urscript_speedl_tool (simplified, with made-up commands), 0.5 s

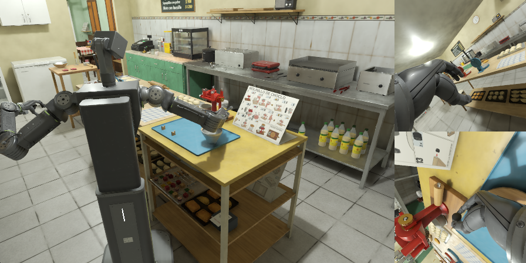R 122 662 1709, -28 -11 95, 20 97 17, 8, tips 14 24 104, 13 52 105, 6 38 53, -8 36 47, -18 35 43. L -940 510 1453, 26 75 61, -10 65 -76, 45, tips 12 -10 105, 20 -68 105, 5 -68 105, -9 -34 56, -18 -32 50. Base. Camera 765, -1 42 91, 100 3 0

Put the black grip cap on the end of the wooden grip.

right: speedl(in_tool([0.166, 0.068, -0.007, -0.23, 0.42, 0.34]), a=5)
right: rq_move(255)
right: set_thumb([0.000, 0.000, 0.000])
right: set_index([0.000, 0.000, 0.000])
right: set_middle([0.000, 0.000, 0.000])
right: set_ring([0.000, 0.000, 0.000])
right: set_little([0.000, 0.000, 0.000])
left: speedl(in_tool([0.001, 0.000, 0.000, 0.00, 0.00, 0.00]), a=5)
left: rq_move(113)
left: set_thumb([0.000, 0.000, 0.000])
left: set_index([0.000, 0.000, 0.000])
left: set_middle([0.000, 0.000, 0.000])
left: set_ring([0.000, 0.000, 0.000])
left: set_little([0.000, 0.000, 0.000])
set_base([0.000, 0.000, 0.000])
